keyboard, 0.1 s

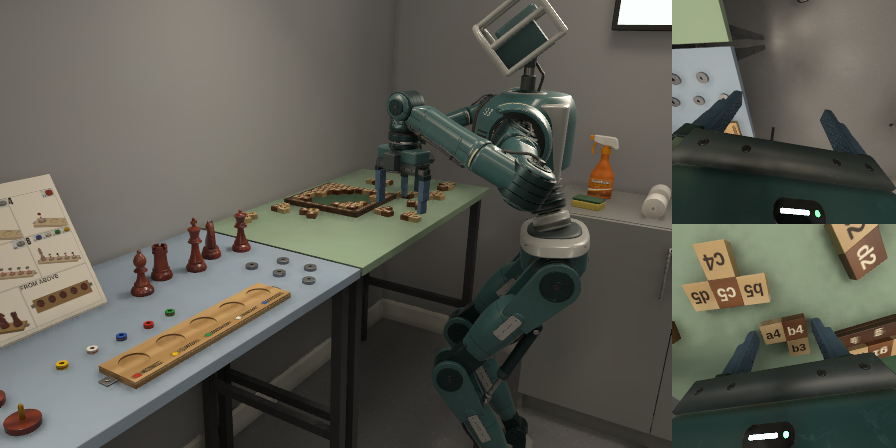R 276 550 2080, 0 100 1, -63 0 -77, 73. L 147 360 1266, 0 100 -1, 67 0 -74, 110. Base. Camera 1373, 1 31 95, 100 -2 0

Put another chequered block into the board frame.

R> x26
